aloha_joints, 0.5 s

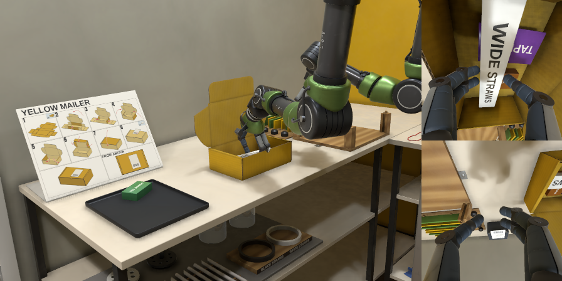R joints -4 -2 115 -42 -91 -86, 528 -265 966, 42 0 -91, 0 100 0, 28, tips 0 -23 145, 12 22 146, -12 22 146. L joints -27 5 89 -18 -48 -143, 548 -5 850, 13 -17 -98, 99 1 13, 41, tips 0 29 144, 12 -29 146, -12 -29 147. Torso joints 703. Base. Camera -402 1020 1306, 72 -63 -28, -67 -74 -5
[-0.474, 0.080, 1.559, -0.310, -0.840, -2.494, 0.33, 0.000, 0.029, 0.144, 0.012, -0.029, 0.146, -0.012, -0.029, 0.147, -0.078, -0.037, 2.016, -0.733, -1.596, -1.498, 0.22, 0.000, -0.023, 0.145, 0.012, 0.022, 0.146, -0.012, 0.022, 0.146, 0.703, 0.000, 0.000, 0.000]

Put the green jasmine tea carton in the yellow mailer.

[-0.437, 0.077, 1.737, -0.313, -1.034, -2.477, 0.49, 0.000, 0.043, 0.145, 0.012, -0.043, 0.147, -0.012, -0.042, 0.147, -0.078, -0.037, 2.015, -0.733, -1.596, -1.498, 0.22, 0.000, -0.023, 0.145, 0.012, 0.021, 0.146, -0.012, 0.022, 0.146, 0.702, 0.000, 0.000, 0.000]
